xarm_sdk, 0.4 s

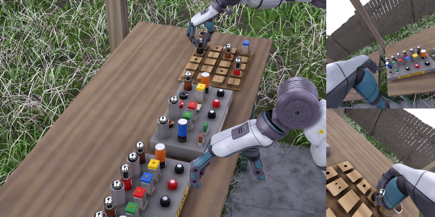R 782 -582 56, 0 -1 -100, 100 -7 0, 18, tips 22 39 152, 34 76 154, 9 78 154. L 799 496 308, 0 0 -100, -100 0 0, 119, tips 22 14 152, 30 -130 154, 6 -130 154. Base. Camera 935 1224 1062, 1 -79 -61, -100 0 -2
right.set_servo_cartesian([781.7, -582.0, 56.2, 179.9, 0.3, 86.1])
right.set_gripper_position(131)
right.move_thumb(21.6, 38.6, 152.5)
right.move_index(33.6, 76.1, 154.4)
right.move_middle(8.9, 78.5, 154.1)
left.set_servo_cartesian([799.1, 495.7, 308.1, 180.0, 0.0, -90.0])
left.set_gripper_position(850)
left.move_thumb(21.5, 13.7, 151.9)
left.move_index(29.9, -129.6, 153.6)
left.move_middle(5.8, -130.1, 154.5)
base.move(0.0, 0.0, 0.0)

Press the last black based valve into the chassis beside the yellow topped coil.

right.set_servo_cartesian([782.3, -581.6, 69.4, 179.8, 0.3, 86.0])
right.set_gripper_position(24)
right.move_thumb(24.8, 69.9, 140.4)
right.move_index(31.1, 59.9, 148.0)
right.move_middle(8.0, 62.5, 147.1)
left.set_servo_cartesian([798.9, 495.8, 307.9, 180.0, 0.0, -90.0])
base.move(0.0, -0.1, 0.0)
